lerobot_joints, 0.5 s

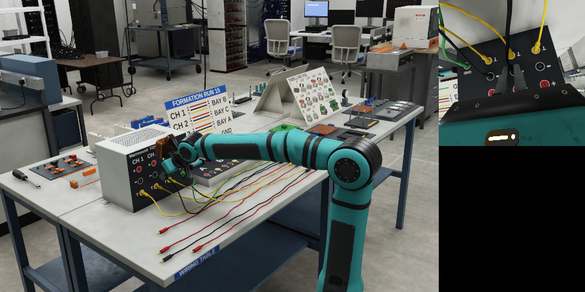R joints 0 -9 109 -10 33 14, 726 -25 130, 73 -10 -67, 13 99 0, 10. Camera -305 1071 795, 54 -77 -35, -83 -56 -5
{"j1.pos": 0.4, "j2.pos": -9.1, "j3.pos": 109.2, "j4.pos": -10.1, "j5.pos": 32.7, "j6.pos": 13.6, "grip.pos": 9}

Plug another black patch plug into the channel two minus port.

{"j1.pos": 0.5, "j2.pos": -8.6, "j3.pos": 109.0, "j4.pos": -9.9, "j5.pos": 32.0, "j6.pos": 13.2, "grip.pos": 0}
